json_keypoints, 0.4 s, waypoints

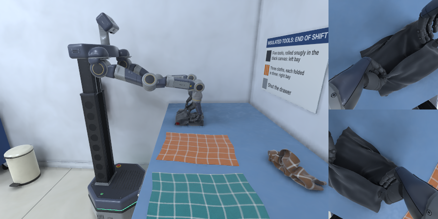R 612 -89 870, -67 15 -73, 74 6 -67, 18, tips 15 30 124, 21 63 125, 4 63 125, -13 63 122, -27 65 109. L 590 99 876, -64 -16 -75, -76 5 64, 0, tips 14 -45 122, 21 -57 125, 4 -53 125, -13 -50 121, -27 -52 109. Base. Camera 587 -1226 1282, -12 95 -30, 99 12 -4
{"right": {"points": [692.1, -107.2, 957.5, 598.2, -90.1, 882.3, 626.1, -88.0, 857.3], "thumb": [15.1, 30.3, 124.2], "index": [21.1, 62.8, 125.2], "middle": [3.9, 63.1, 125.0], "ring": [-12.7, 63.2, 121.8], "little": [-27.4, 65.1, 109.4]}, "left": {"points": [666.6, 118.0, 966.4, 582.1, 99.5, 882.7, 597.4, 98.4, 869.8], "thumb": [14.3, -45.4, 122.2], "index": [20.8, -56.7, 125.5], "middle": [3.7, -53.5, 124.7], "ring": [-12.6, -50.4, 121.4], "little": [-27.4, -52.4, 108.9]}, "base": [0.0, 0.0, 0.000]}

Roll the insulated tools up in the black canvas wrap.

{"right": {"points": [701.5, -108.2, 966.8, 609.0, -91.2, 888.2, 647.9, -88.3, 858.4], "thumb": [15.0, 24.1, 124.3], "index": [21.1, 69.4, 125.1], "middle": [3.9, 69.3, 125.0], "ring": [-12.7, 70.0, 121.8], "little": [-27.4, 72.0, 109.4]}, "left": {"thumb": [16.7, -58.3, 116.3], "index": [20.1, -45.7, 121.4], "middle": [4.1, -50.3, 123.1], "ring": [-12.6, -50.3, 121.4], "little": [-27.5, -52.9, 108.9]}, "base": [0.1, 0.0, 0.000]}
